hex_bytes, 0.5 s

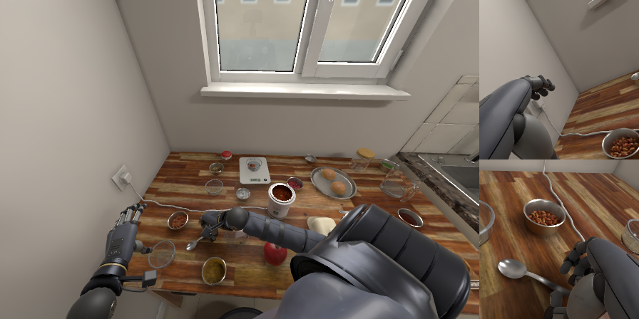R -136 666 298, -27 94 -22, -62 0 78, 14, tips 17 26 106, 17 68 107, 6 43 74, -10 40 66, -22 39 60. L -302 509 247, -2 76 65, 24 64 -73, 96, tips 15 23 117, 21 -117 117, 4 -117 118, -13 -118 115, -27 -112 97. Base. Head -37 41. Camera 682, 0 66 75, 100 0 0

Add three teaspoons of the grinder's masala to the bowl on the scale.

7B38088C3800800800D81800800800800800800800800800800800800800800800800800800800800800000800800800800800800800800800800800800800800800800800800800800
